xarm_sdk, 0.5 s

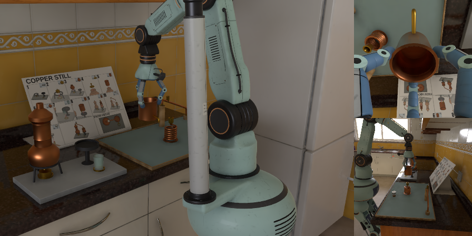R 404 -25 202, 0 -1 -100, 59 81 -1, 65, tips 0 -41 146, 37 22 146, -33 20 146. Base. Camera -725 958 630, 67 -68 -31, -70 -71 3
arm.set_servo_cartesian([404.4, -25.4, 201.7, -179.7, 0.4, 144.2])
arm.set_gripper_position(391)
arm.move_thumb(0.0, -40.5, 146.3)
arm.move_index(37.2, 22.0, 146.3)
arm.move_middle(-32.8, 19.6, 146.4)
base.move(0.0, 0.0, 0.0)

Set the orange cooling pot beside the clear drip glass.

arm.set_servo_cartesian([414.0, 98.7, 193.7, -180.0, 0.1, 148.0])
arm.set_gripper_position(304)
arm.move_thumb(0.0, -23.6, 142.3)
arm.move_index(14.2, 7.9, 139.3)
arm.move_middle(-12.1, 9.2, 140.1)
base.move(-0.1, -0.1, 0.0)
